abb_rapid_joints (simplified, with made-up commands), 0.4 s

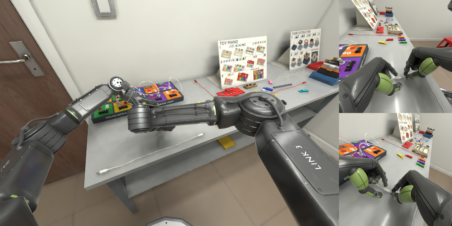R joints 92 -4 -97 93 53 -105 152, 481 91 47, 31 24 -92, 64 -77 2, 0, tips 15 40 125, 16 52 126, 7 43 74, -10 40 66, -21 39 59. L joints 68 37 -62 71 115 -76 -13, 511 120 44, -52 -37 -77, -62 79 3, 12, tips 14 -28 124, 15 -66 126, 7 -44 74, -10 -40 66, -21 -39 60. Torso joints 240. Base. Head 6 42. Camera 106 12 465, 74 7 -67, 10 -99 0
T_ROB_R: MoveAbsJ [91.6,-3.6,-96.7,93.3,52.8,-104.5,152.0], v10, fine, tool0;
T_ROB_R: g_MoveTo 0.0;
T_ROB_R: Set_thumb [15.0,39.6,124.7];
T_ROB_R: Set_index [16.5,52.3,125.6];
T_ROB_R: Set_middle [6.6,43.4,73.8];
T_ROB_R: Set_ring [-10.1,40.2,66.0];
T_ROB_R: Set_little [-20.9,39.1,59.1];
T_ROB_L: MoveAbsJ [68.2,37.5,-61.7,70.8,115.0,-76.4,-12.7], v10, fine, tool0;
T_ROB_L: g_MoveTo 11.8;
T_ROB_L: Set_thumb [14.5,-28.2,124.4];
T_ROB_L: Set_index [15.0,-66.2,125.8];
T_ROB_L: Set_middle [6.6,-43.9,74.0];
T_ROB_L: Set_ring [-9.7,-39.9,65.8];
T_ROB_L: Set_little [-21.2,-39.0,59.7];
Set_torso [239.7];
Set_base [0.0,0.0,0.0];
Set_head [5.7,42.0];

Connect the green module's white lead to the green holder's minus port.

T_ROB_R: MoveAbsJ [89.8,-4.1,-96.6,92.8,50.9,-104.9,152.6], v30, fine, tool0;
T_ROB_R: g_MoveTo 0.3;
T_ROB_R: Set_thumb [15.0,44.6,122.7];
T_ROB_R: Set_index [17.5,46.3,123.6];
T_ROB_R: Set_middle [6.6,43.4,70.8];
T_ROB_R: Set_ring [-10.1,40.2,63.0];
T_ROB_R: Set_little [-21.0,39.1,55.9];
T_ROB_L: MoveAbsJ [68.4,35.4,-61.6,66.8,116.0,-79.1,-16.6], v40, fine, tool0;
T_ROB_L: g_MoveTo 10.8;
T_ROB_L: Set_thumb [14.5,-29.4,124.5];
T_ROB_L: Set_index [15.6,-66.1,125.4];
T_ROB_L: Set_middle [6.6,-43.9,73.7];
T_ROB_L: Set_little [-21.4,-38.6,59.0];
Set_torso [238.3];
Set_base [0.0,-0.2,0.0];
